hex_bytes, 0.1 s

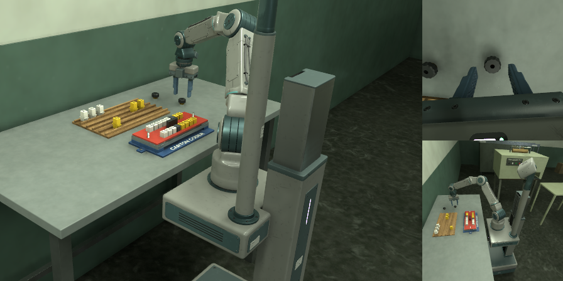R -73 674 1860, -1 100 0, 92 1 -38, 50. Base. Camera 723, 3 43 90, 100 -7 0

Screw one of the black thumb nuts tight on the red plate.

7F98018877F28027C7961800800800
